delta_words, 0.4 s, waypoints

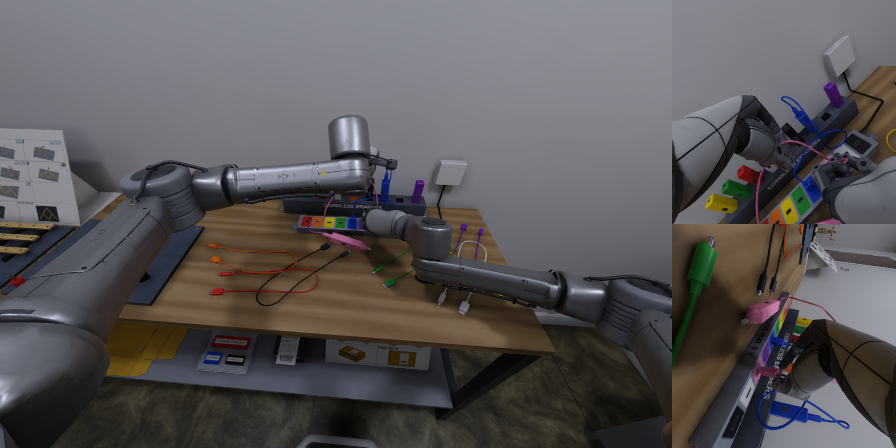R 122 487 558, 12 48 87, -99 -4 16, 7, tips 16 34 134, 17 67 136, 7 47 81, -11 44 71. L 86 378 576, 5 98 17, -33 17 -93, 0, tips 19 -46 122, 20 -56 124, 7 -48 68, -11 -47 60. Base. Head 4 42. Camera 558, 0 68 74, 100 0 0

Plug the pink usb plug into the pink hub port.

R right 3 up 3 near 8 cw 14 open 1t500500500i500500500m500499500r500500500 L down 4 away 8t502484492i504517489m500500501r500500500 B500500500 E500500
